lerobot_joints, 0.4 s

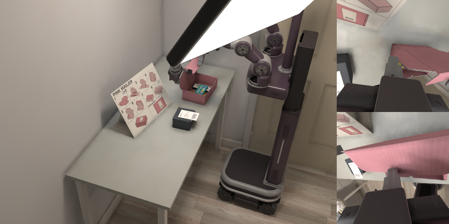R joints -13 27 25 93 47 32 -24, 480 -5 226, 11 42 -90, -3 -90 -43, 0. L joints 13 46 19 70 33 50 -36, 555 208 190, 8 -41 -91, -3 -91 40, 0. Torso joints 793. Base. Camera -169 2042 1461, 31 -73 -61, -92 -39 0
{"right_j1.pos": -12.8, "right_j2.pos": 27.0, "right_j3.pos": 25.0, "right_j4.pos": 92.5, "right_j5.pos": 47.3, "right_j6.pos": 31.6, "right_j7.pos": -23.9, "right_grip.pos": 0, "left_j1.pos": 12.9, "left_j2.pos": 46.2, "left_j3.pos": 18.7, "left_j4.pos": 70.5, "left_j5.pos": 32.7, "left_j6.pos": 50.1, "left_j7.pos": -36.4, "left_grip.pos": 0, "t1.pos": 793.3, "forward.pos": 0.0, "left.pos": 0.0, "turn_left.pos": 0.0}

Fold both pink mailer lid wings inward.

{"right_j1.pos": -13.3, "right_j2.pos": 21.0, "right_j3.pos": 24.1, "right_j4.pos": 96.5, "right_j5.pos": 45.8, "right_j6.pos": 30.4, "right_j7.pos": -21.3, "right_grip.pos": 0, "left_j1.pos": 12.9, "left_j2.pos": 46.0, "left_j3.pos": 18.8, "left_j4.pos": 70.7, "left_j5.pos": 32.7, "left_j6.pos": 50.1, "left_j7.pos": -36.5, "left_grip.pos": 0, "t1.pos": 793.3, "forward.pos": -0.2, "left.pos": -0.1, "turn_left.pos": 0.0}
